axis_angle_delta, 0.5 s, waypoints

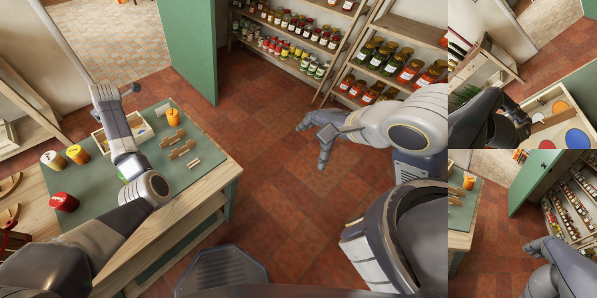R 329 -274 1049, 0 0 -100, 100 0 0, 96, tips 15 -12 123, 21 106 124, 4 106 125, -13 107 122, -28 104 102. L 663 303 876, -2 6 -100, -78 -62 -2, 0, tips 14 -39 124, 23 -51 126, 6 -54 124, -10 -43 56, -21 -40 54. Base. Camera 104 -14 1429, 55 -10 -83, -18 -98 0

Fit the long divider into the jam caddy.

right position: 0.0 0.0 0.0; rotation: -0.52 -0.85 0.01 0.1
left position: 0.1 -0.1 -0.6; thumb: 0.3 -1.2 -0.4; index: -0.1 0.2 -0.1; middle: 0.0 0.3 -0.1; ring: 0.0 0.0 0.0; little: 0.1 0.0 0.0
base: 0.0 0.0 0.0
